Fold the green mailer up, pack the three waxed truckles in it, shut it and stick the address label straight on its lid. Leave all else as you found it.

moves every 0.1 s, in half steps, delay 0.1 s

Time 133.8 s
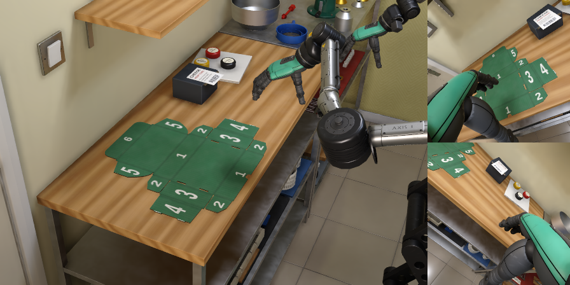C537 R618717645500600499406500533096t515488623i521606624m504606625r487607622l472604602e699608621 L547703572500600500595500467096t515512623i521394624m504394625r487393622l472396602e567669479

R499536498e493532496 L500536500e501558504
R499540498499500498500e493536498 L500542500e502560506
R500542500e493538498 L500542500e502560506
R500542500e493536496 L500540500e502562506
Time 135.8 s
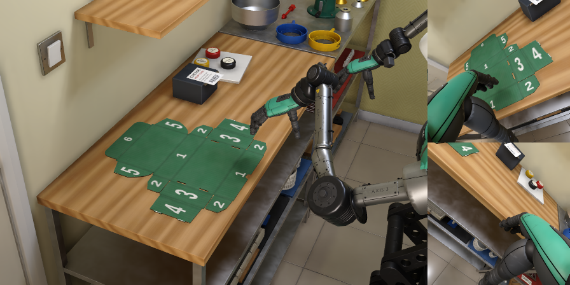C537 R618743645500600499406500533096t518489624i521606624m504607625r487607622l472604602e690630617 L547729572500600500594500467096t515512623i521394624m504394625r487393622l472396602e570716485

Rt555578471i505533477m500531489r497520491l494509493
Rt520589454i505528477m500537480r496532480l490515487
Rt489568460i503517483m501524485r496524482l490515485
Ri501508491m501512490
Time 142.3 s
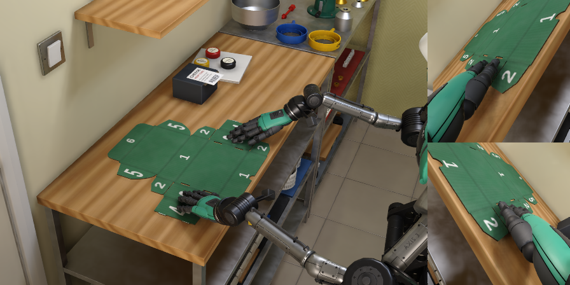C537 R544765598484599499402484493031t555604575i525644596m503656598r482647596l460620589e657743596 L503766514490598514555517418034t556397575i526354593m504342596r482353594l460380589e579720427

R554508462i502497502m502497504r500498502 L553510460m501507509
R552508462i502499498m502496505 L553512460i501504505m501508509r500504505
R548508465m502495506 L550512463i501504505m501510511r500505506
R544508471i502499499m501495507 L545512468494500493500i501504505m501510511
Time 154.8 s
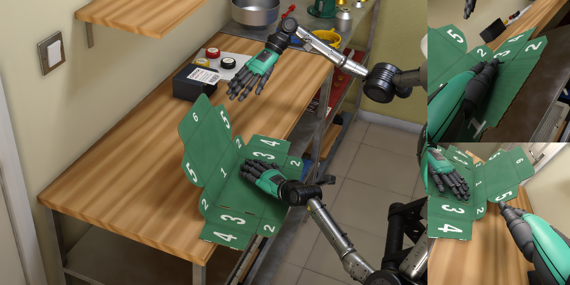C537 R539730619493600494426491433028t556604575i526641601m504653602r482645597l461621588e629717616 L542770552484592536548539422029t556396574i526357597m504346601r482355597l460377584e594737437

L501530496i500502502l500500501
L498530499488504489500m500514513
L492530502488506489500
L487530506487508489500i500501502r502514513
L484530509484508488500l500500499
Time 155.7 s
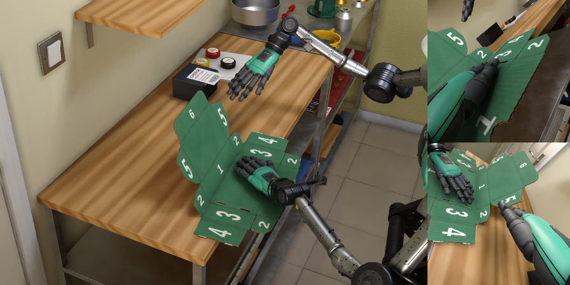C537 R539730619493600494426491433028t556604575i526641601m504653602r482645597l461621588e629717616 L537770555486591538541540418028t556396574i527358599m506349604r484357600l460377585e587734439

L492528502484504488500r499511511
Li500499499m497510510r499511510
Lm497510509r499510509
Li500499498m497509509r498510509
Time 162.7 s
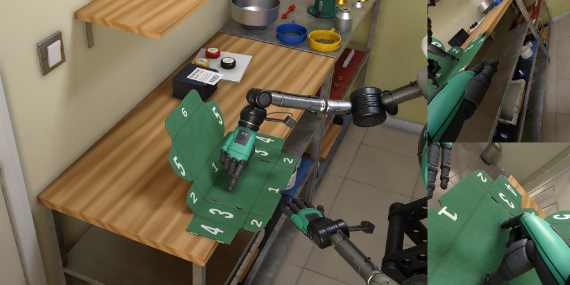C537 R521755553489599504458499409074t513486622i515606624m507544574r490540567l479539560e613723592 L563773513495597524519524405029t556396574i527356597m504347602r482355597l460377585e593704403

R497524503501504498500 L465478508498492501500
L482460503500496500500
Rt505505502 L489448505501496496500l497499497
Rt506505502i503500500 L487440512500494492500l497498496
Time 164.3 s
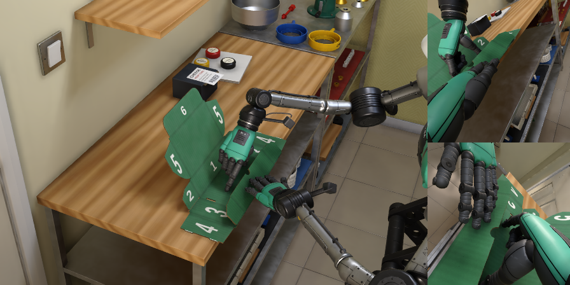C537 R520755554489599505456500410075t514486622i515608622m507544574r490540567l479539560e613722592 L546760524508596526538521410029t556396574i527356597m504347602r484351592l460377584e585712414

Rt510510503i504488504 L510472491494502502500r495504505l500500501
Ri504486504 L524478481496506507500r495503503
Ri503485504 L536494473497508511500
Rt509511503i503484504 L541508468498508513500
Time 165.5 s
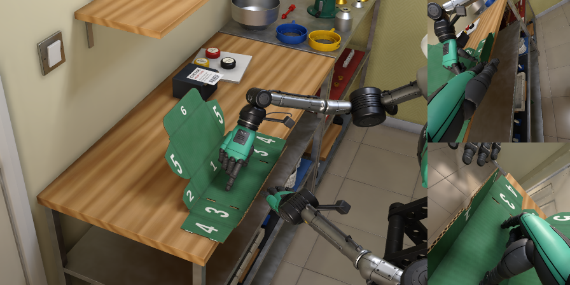C537 R520755554489599504456499410072t515487623i516605624m507544574r490540567l479539560e613723592 L545748497497599510501510401029t556396574i527356597m504347602r482355597l460377585e591691400

L439466447485530498500
L459476464489520497500
R506526500501502496500t509513504 L476488482491510498500
L490498495496504499500
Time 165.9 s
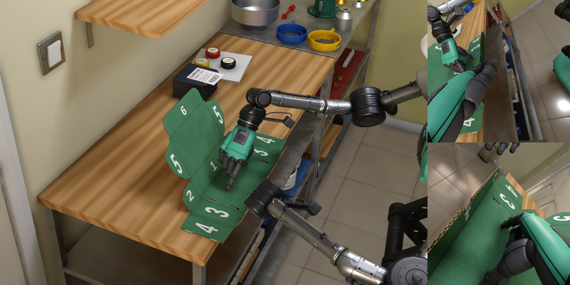C537 R520755554489599504456499410072t515487623i516605624m507544574r490540567l479539560e613723592 L534741487500600501482501402029t556396574i527356597m504347602r482355597l460377585e585694404

hold
Rt510514504
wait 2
L496500501
Ri501486503 L494502502
Rt510514503
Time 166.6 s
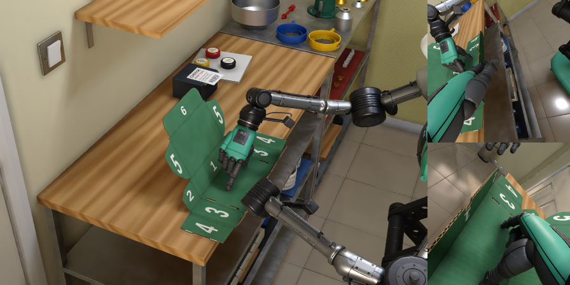C537 R520755554489599504456499410072t515487623i516605624m507544574r490540567l479539560e613723592 L533741486500600500481500402029t556396574i527356597m504347602r482355597l460377585e584695405

hold
hold
hold
R505526503
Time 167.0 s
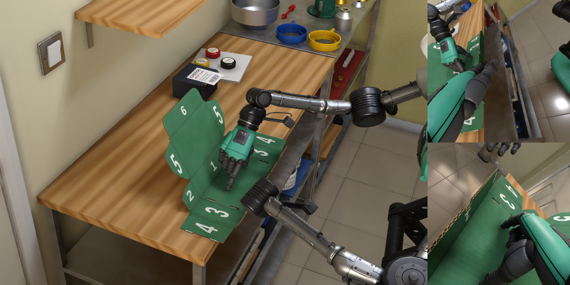C537 R521755553489599504456499410072t515487623i515604624m507544574r490540567l479539560e613723592 L533741487500600500481500402029t556396574i527356597m504347602r482355597l460377585e584695405

Rt510515504 Lt509506503i498504505m500506506r500501501
Lt522530519i494515515m499539523r500517513l500506506
Lt516559537i491525521m500588512r504568520l505538519
Lt485584546i491531521m502596474r507598489l515574504
Lt443585533i494524513m503566453r507580454l517574471
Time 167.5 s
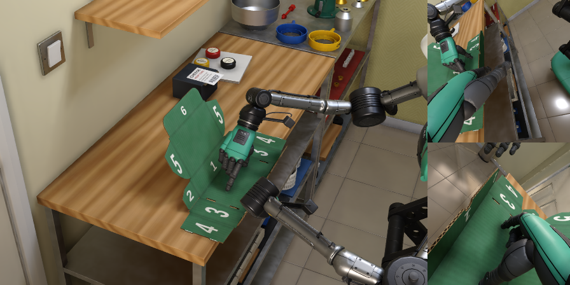C537 R521755553489599504456499410071t515488623i515605624m507544574r490540567l479539560e613723592 L533741486500600500481500402027t576422591i521370610m503390625r483380614l461388595e584695405

Lt445561514i497514506r504537450l507545458
Rt509514503 Lt468531500l506511469
Lt491514497m500501493
Lt493506498r500500498l501499496
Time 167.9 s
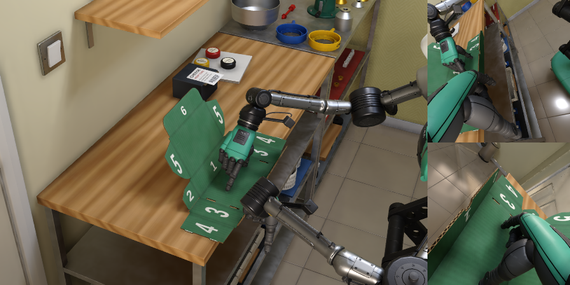C537 R521755553489599504456499410071t516488623i515605624m507544574r490540567l479539560e613723592 L533741486500600500481500402067t522507625i515394623m506456579r490460568l477462563e584695405

Lt494503499
Ri502487504 Ll501500499
hold
hold
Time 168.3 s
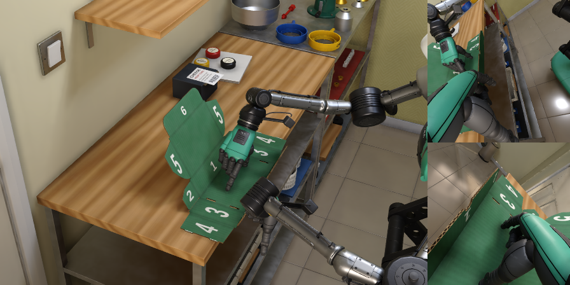C537 R521755553489599504456499410071t516488623i515605624m507544574r490540567l479539560e613722592 L533741486500600500481500402072t515513623i515394623m506456574r490460566l478461559e584695405

Ri502487503
Rt508513504
hold
hold
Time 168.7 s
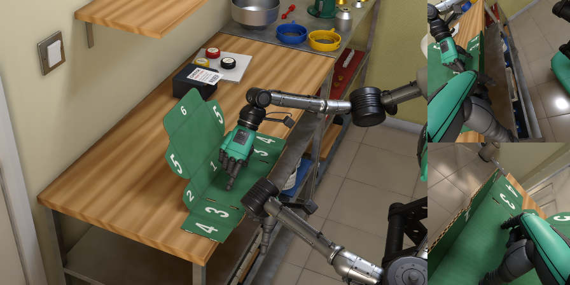C537 R521755553489599504456499410071t516488623i515604624m507544574r490540567l479539560e613722592 L533741487500600500481500402072t515512623i515394623m506456574r490460566l479461559e584695405

L486516510
L475534522500498500500
L467544530e477528529
L461544530500498500500
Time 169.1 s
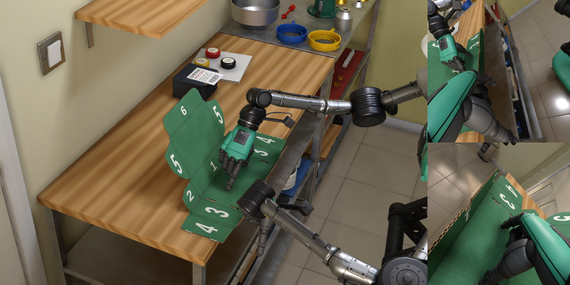C537 R521755553489599504456499410070t516489623i515604624m507544574r490540567l479539560e613723592 L531745489500600500482500402072t515512623i515394623m506456574r490460566l479461559e582698408

Rt507512503 L450528521
L443512512
L441498521
L448492536
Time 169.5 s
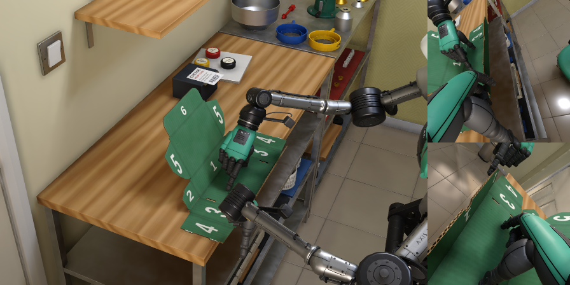C537 R521755553489599504456499410071t516488623i515604624m507544574r490540567l479539560e613723592 L521751493500600500483500402072t515512623i515394623m506456574r490460566l479461559e576703416

L464488550
Rt507512503 L484488561
L505494563
L523502558
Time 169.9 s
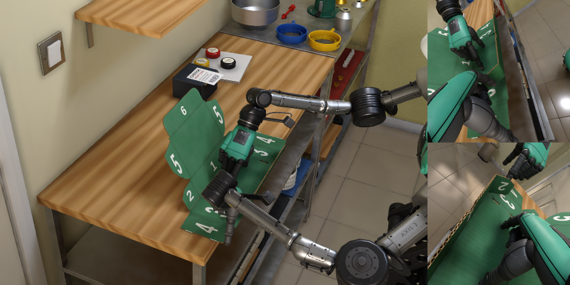C537 R521755553489599504456499410071t516488623i515604624m507544574r490540567l479539560e613723592 L514748503500600500483500402071t515512623i515396624m506456574r490460566l479461559e569706427

L535508544
L537510529i501497499
L524508512
L505504503i501499499
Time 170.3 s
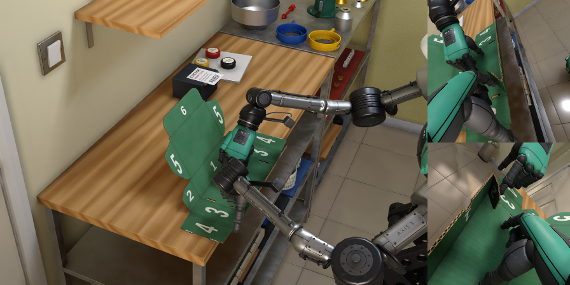C537 R521755553489599504456499410071t515488623i515604624m507544574r490540567l479539560e613723592 L520749512500600500483500402072t515512623i515395624m506456574r490460566l479461559e569708429

Rt507511503 L479496491i501501500
L460492478i501503501
L458494454i501505502e497484490
Rt506510502 L464502433i500501501e507484475
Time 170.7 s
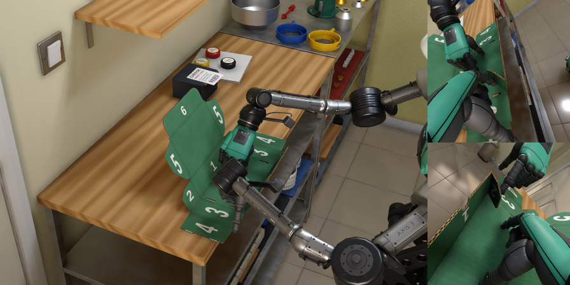C537 R521755553489599504456499410071t515488623i515604624m507544574r490540567l479539560e613723592 L518748511500600500483500401072t515512623i516395623m506456574r490460566l479461559e569707429

L477504427500496500500i499498500e517488464
L488506435500492500500i499497499e521490463
L483504440500488500500
Rt506510503 L469500451500484500500
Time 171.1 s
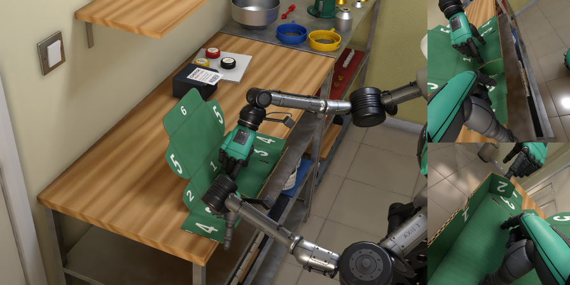C537 R521755553489599504456499410071t515488623i515604624m507544574r490540567l479539560e613723592 L513749496500600500486500401072t515512623i515395624m506456574r490460566l479461559e572704423

L450502479499480498500i500497499
Rt506509502 L429502512499476498500
L406504541498470501500
L391506556498466501500
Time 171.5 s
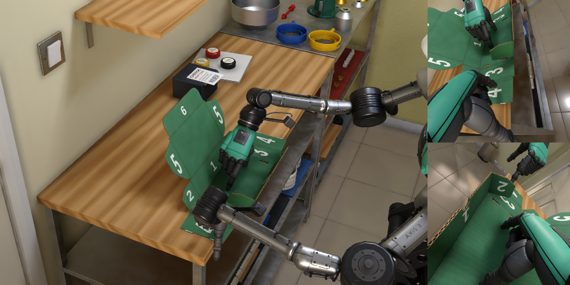C537 R521755553489599504456499410071t515487623i515603624m507544574r490540567l479539560e613723592 L503749491500600501500501400071t515512623i515397625m506456574r490460566l479461559e570704425

Ri503488503 L400504558499470502500
Rt506508502 L422504555499476502500
Rt505508502 L461504561499482502500
L496506566501490502500
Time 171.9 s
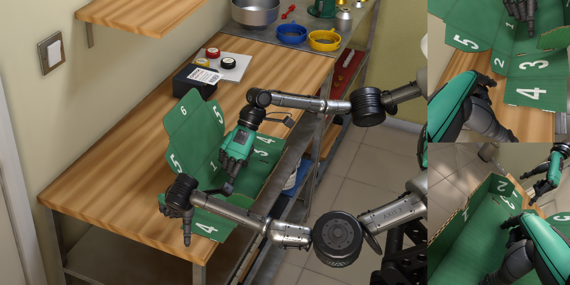C537 R521755553489599504456499410071t516488623i515604624m507544574r490540567l479539560e613723592 L483750502501600500522500402071t515512623i515396624m506456574r490460566l479461559e561702445

L514506556e500504506
Rt504507502 L523506537
L532504503
L543502475
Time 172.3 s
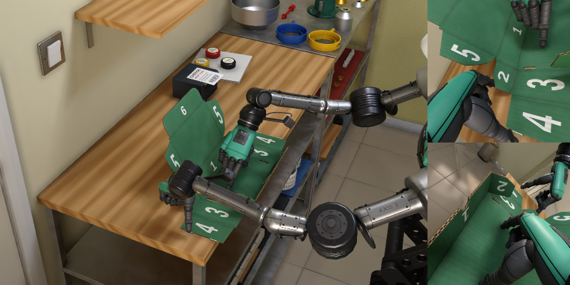C537 R521755553489599504455499411071t515488623i516604624m507544574r490540567l479539560e613723592 L485750513500600501526501403071t515512623i515396624m506456574r490460566l479461559e560703448

R505526503i502488503 L551498473i501498499
Rt504507501 L554492487
L555486509499500498500
Rt504507501 L550482529
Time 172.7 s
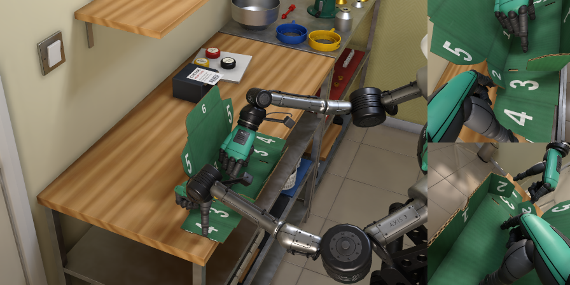C537 R521755553489599504455498411072t515487622i515603624m507544574r490540567l479539560e613723592 L495749509499600501526501404071t515512623i515397624m506456574r490460566l479461559e565705435

Rt504506501 L538490547i501495498
Rt504505501 L525502557i501494498
Rt504504500 L508510558i501493498
Rt504505501 L495514547i501493497
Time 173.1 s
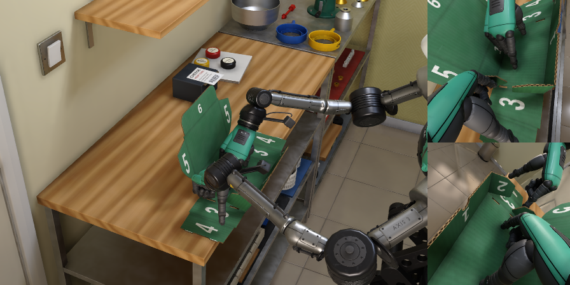C537 R521755553489599504455499411071t515487622i515604624m507544574r490540567l479539560e613723592 L505747518500600500527500404070t515512623i515398625m506456574r490460566l479461559e566706434

Rt504504501 L491512527
L495506510
Rt504505501
Ri502488503 Li500499500
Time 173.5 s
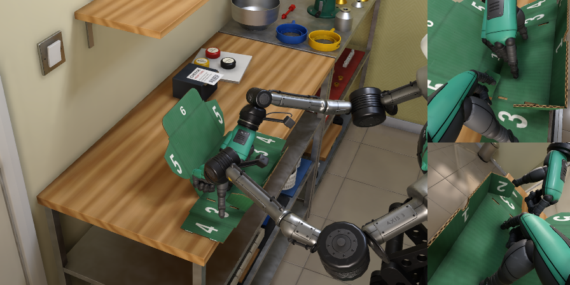C537 R521755553489599504455498411072t515486622i515603624m507544574r490540567l479539560e613723592 L504749524500600500526500404073t515512623i516392622m506456574r490460566l479461559e564707439

Li499500500
hold
Li499501500
L496502501
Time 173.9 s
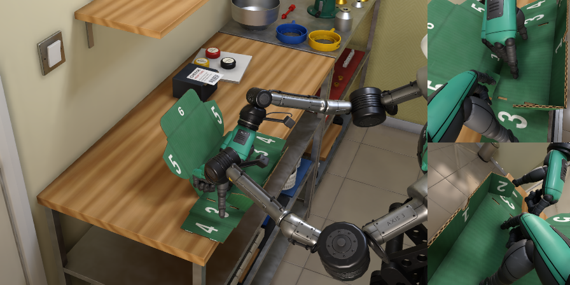C537 R521755553489599504455499411072t515487622i515604624m507544574r490540567l479539560e613723592 L504749524500600500526500404073t515512623i515392622m506456574r490460566l479461559e564707439

L498500494i500501500
L502492479i500502500
L499490459i500503501
L485494442i500505502
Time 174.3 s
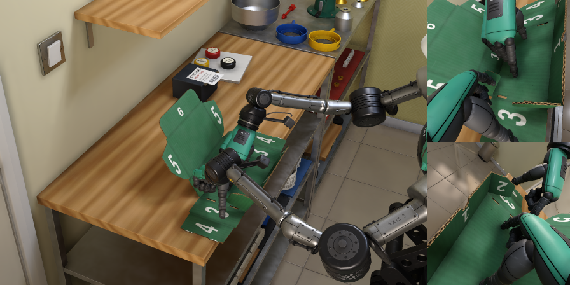C537 R521755553489599504455499411072t515487622i515604624m507544574r490540567l479539560e613723592 L505748522500600501526501404072t515512623i515394623m506456574r490460566l479461559e565707437

L474500439i500501501
L465506452i500498500e501488487
L463504465500496494500
L462492467502492487500
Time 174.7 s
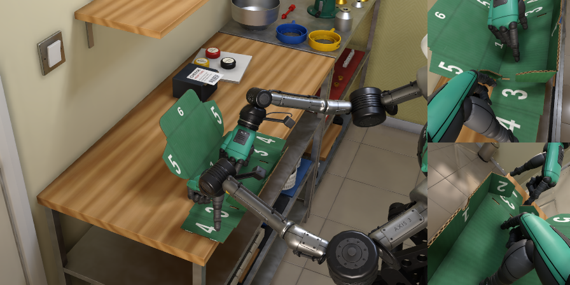C537 R521755553489599504455499411072t515487622i515604624m507544574r490540567l479539560e613723592 L500747510500600501526501404071t515512623i515396624m506456574r490460566l479461559e567705432

L466478470509486479500
L476474474513478471500
L484472480517470466500
L497472488524462460500
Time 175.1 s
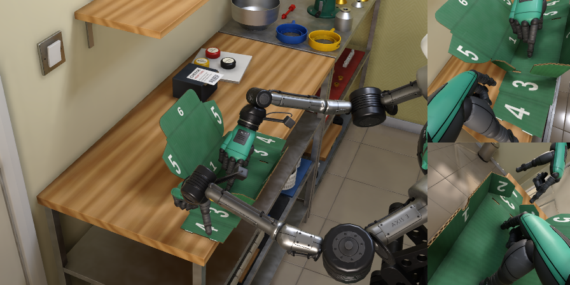C537 R521755553489599504455499410072t515487622i515604624m507544574r490540567l479539560e613723592 L494743504515599507537501407072t515512623i515394624m506456574r490460566l479461559e564703434

L505472495529458456500
L508474498530458458500
L508478498525464464500
L506486498517474472500
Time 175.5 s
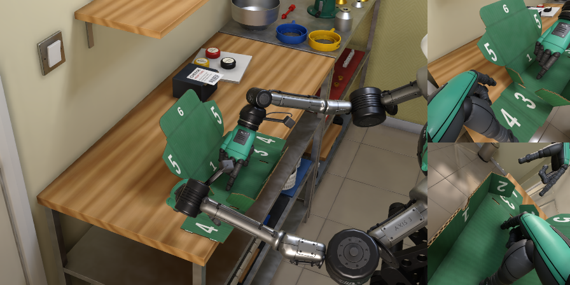C537 R521755553489599504455499410072t515487622i515604624m507544574r490540567l479539560e613723592 L496737503537586534563503423072t515512623i515394624m506456574r490460566l479461559e567704431

L502492499510484483500
L501498502504492493500
L498502501501498498500
hold
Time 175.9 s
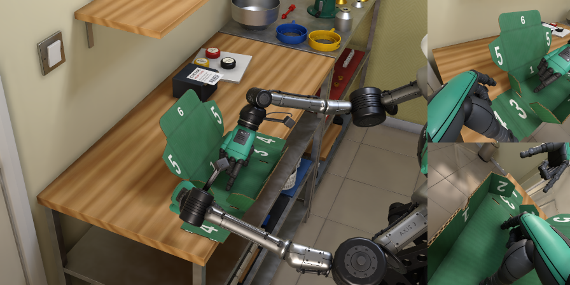C537 R521755553489599504455499411072t515487622i515604624m507544574r490540567l479539560e613723592 L498734503543577547574500432072t515512623i515394624m506456574r490460566l479461559e569706428

L496502501
hold
Lt499509496i507488495
Lt498516493i508491497
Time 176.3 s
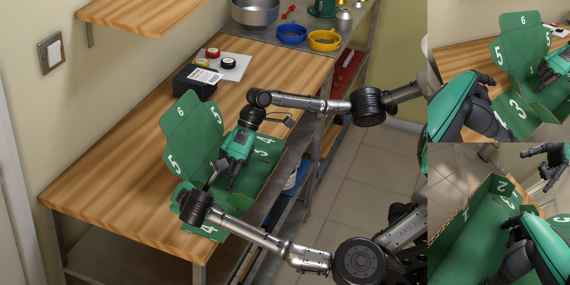C537 R521755553489599504455499410072t515487622i515604624m507544574r490540567l479539560e613723592 L497734503543577547573500432072t515513623i515394623m506456574r490460566l479461559e569706428

Lt498517492i507492497
Lt499511494i504493496
hold
Li501494496
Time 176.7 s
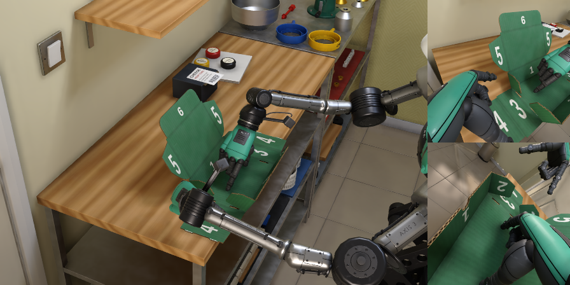C537 R521755553489599504455499410072t515487622i515604624m507544574r490540567l479539560e613723592 L497734503543577547573500432092t514527617i524383619m506456574r490460566l479461559e569706428

Li501494496
hold
Li500494496
Li500494496
Li500494496
Li501494496
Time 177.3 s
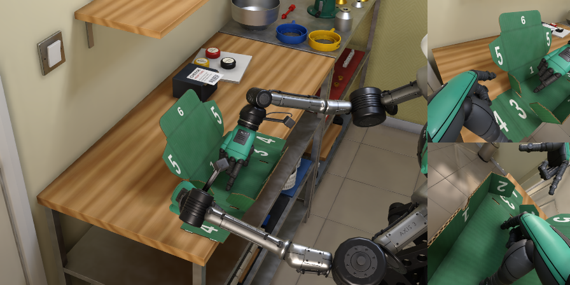C537 R521755553489599504455499410072t515487622i515604624m507544574r490540567l479539560e613723592 L497734503543577547573500432096t513530614i524379617m506456574r490460566l479461559e569706428

Li501494496
Li501494496
Li500494496
Li500494496
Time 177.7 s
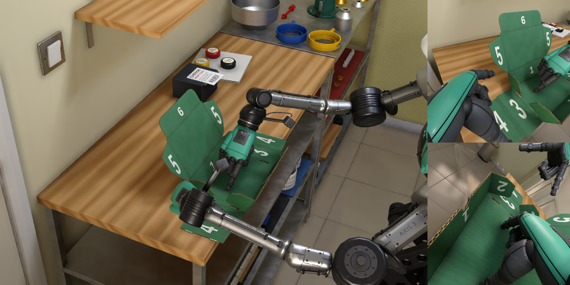C537 R521755553489599504455499410072t515487622i515604624m507544574r490540567l479539560e613723592 L497734503543577547573500432096t513530614i525374614m506456574r490460566l479461559e569706428

Li500495496
Li501495495
Ri503488503 Li501495495
Li501494494
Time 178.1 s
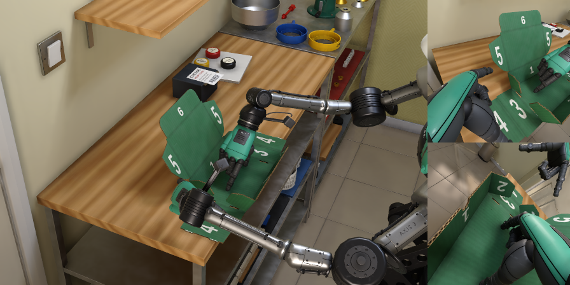C537 R521755553489599504455499410072t515487622i515604624m507544574r490540567l479539560e613723592 L497734503543577547573500432096t513530614i525368609m506456574r490460566l479461559e569706428

Li501493494
hold
hold
hold
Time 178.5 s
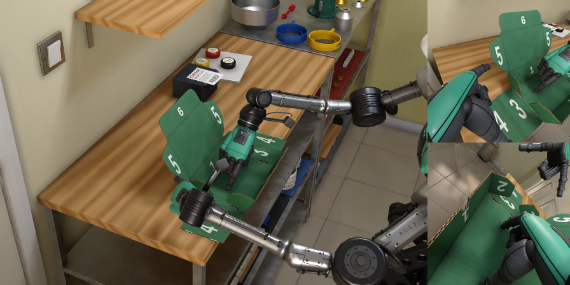C537 R521755553489599504455499410072t515487622i515604624m507544574r490540567l479539560e613723592 L497734503543577547573500432096t513530614i526359601m506456574r490460566l479461559e569706428

hold
hold
Ri502488503
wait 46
Ri502488503
hold
hold
hold
hold
hold
hold
hold
hold
Ri502488503
hold
hold
hold
hold
hold
Ri501488503
hold
hold
hold
hold
L495516512505500495500
Ri502488503 L492532523511500488500
L488550539520502482500
L487562549525502478500
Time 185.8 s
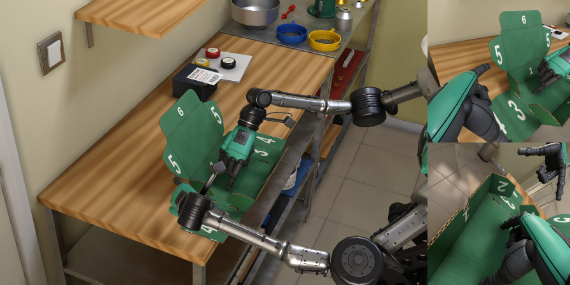C537 R521755553489599504456499410072t515487622i515604624m507544574r490540567l479539560e613723592 L497737505547573550573500432096t513530614i527359601m506456574r490460566l479461559e568707431

L498560559523500479500
L509546560520500482500
Ri502488503 L520530557515500485500
L527518551508500491500e510520505
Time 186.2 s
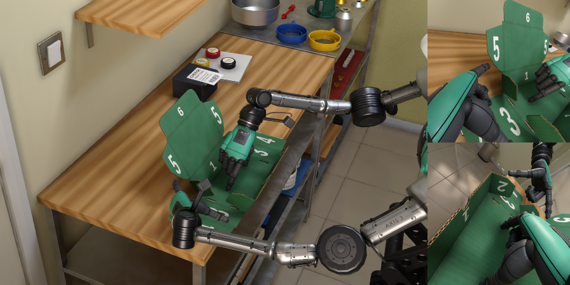C537 R521755553489599504456499410072t515487622i515604624m507544574r490540567l479539560e613723592 L498748518557555561573500431096t513530614i527359601m506456574r490460566l479461559e565713446

L535508527505498495500e521522473
L540504503505496495500i500499499e532524451
L545502489505494496500i501497496
L547504489505492496500i501496495
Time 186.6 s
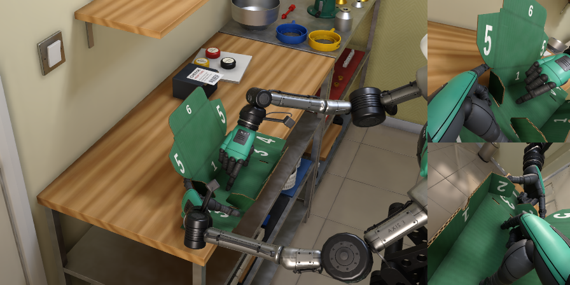C537 R521755553489599504456499410072t515487622i515604624m507544574r490540567l479539560e613723592 L505750524559549564574500432096t513530614i526359600m506456574r490460566l479461559e570718443

L535504498505486496500i502496494
L522504510505480496500i502496494
Ri503488503 L515504516505476495500i502496494
L512504520507474494500i502496494
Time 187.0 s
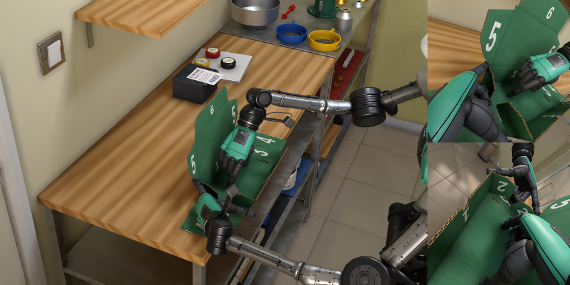C537 R521755553489599504456499410072t515487622i515604624m507544574r490540567l479539560e613723592 L513750524552545572581501441096t513530614i526355595m506456574r490460566l479461559e578722432

L504502520510480493500i502496494
L494502516514488492500
L485504515514494490500i500500501
L482510511514498490500i499503504
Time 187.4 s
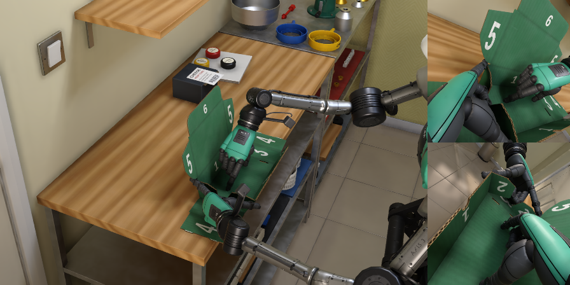C537 R521755553489599504455499411072t515487622i515604624m507544574r490540567l479539560e613723592 L514749527543538582588501453096t513531614i528352591m506456574r490460566l479461559e583725429

L486524510i498506508
L492538509t501499501i497511512
L498540507t501499501i498510510
L498536507503502495500t501498501i500507507
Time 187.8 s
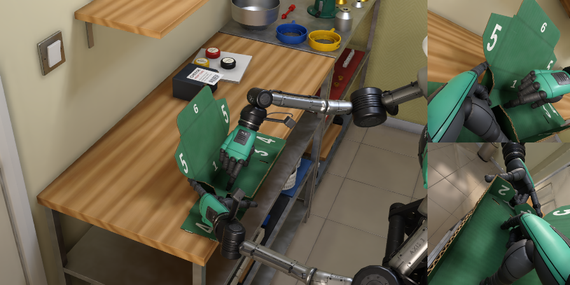C537 R521755553489599504455499411071t514488622i515603624m507544574r490540567l479539560e613723592 L512749528542533585589501455096t514531614i526357598m506456574r490460565l481462557e583727432

Li502506506
L498534507
hold
Lt500497502i499506505
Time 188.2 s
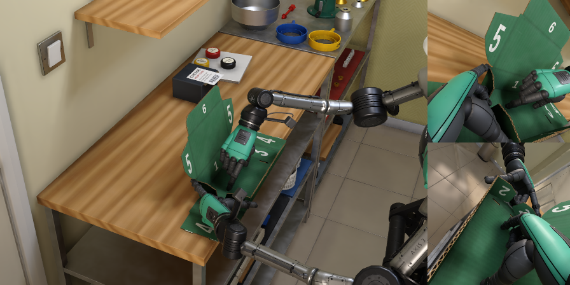C537 R521755553489599504455499411070t514488622i515603624m507544574r490540567l479539560e613723592 L511749528541534585590502456096t514532613i525362603m506456574r491460565l481462557e583727432

Lt500494504i498506506
Li498505505
hold
hold
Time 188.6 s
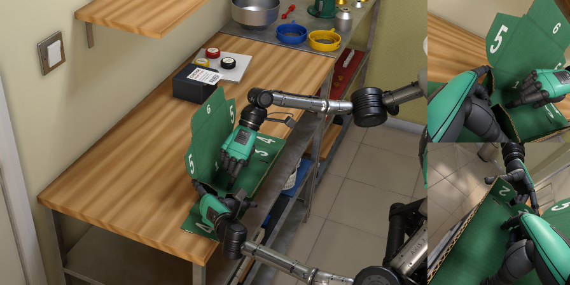C537 R521755553489599504455499411070t514488622i515603624m507544574r490540567l479539560e613723592 L512749528541534585590502456096t514530615i524363605m506456574r491460565l481462557e583727432

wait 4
Ri504489503
L498534507
hold
hold
Li502501501
Lt500496502i500512509
